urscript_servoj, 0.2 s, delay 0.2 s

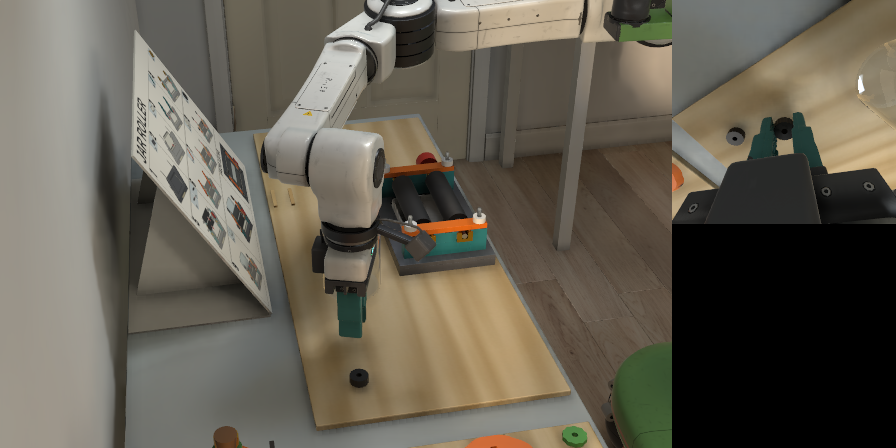R joints 2 89 -97 69 -88 83 -98, 802 339 51, 0 0 -100, -26 -97 0, 21. Torso joints 325. Base. Camera 884 1283 796, -6 -84 -54, -100 8 -3
servoj([0.0266, 1.5530, -1.6961, 1.2034, -1.5425, 1.4473, -1.7028])
rq_move(198)
set_torso([0.325])
set_base([0.000, 0.000, 0.0000])

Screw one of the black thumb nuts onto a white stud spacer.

servoj([0.0845, 1.6819, -1.6170, 1.2916, -1.4506, 1.5592, -1.6758])
rq_move(225)
set_base([0.000, 0.000, -0.0002])
